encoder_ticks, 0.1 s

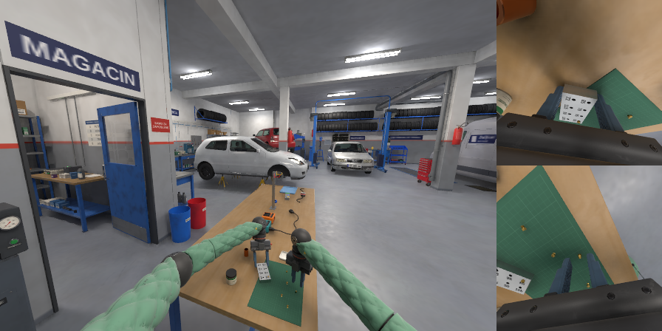R joints 59 4 -57 72 -126 105 68, 861 130 913, -7 2 -100, -25 -97 0, 28. L joints 65 33 -62 56 -96 104 -128, 928 334 880, -35 -22 -91, 52 -85 0, 56. Torso joints 742. Camera 152 44 1560, 89 43 -15, 43 -90 0
2721,2096,1394,2864,610,3246,2824,28,2787,2419,1338,2690,961,3229,597,56,742

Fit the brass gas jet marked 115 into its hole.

2714,2095,1391,2856,603,3235,2836,19,2787,2419,1338,2689,961,3229,597,46,742
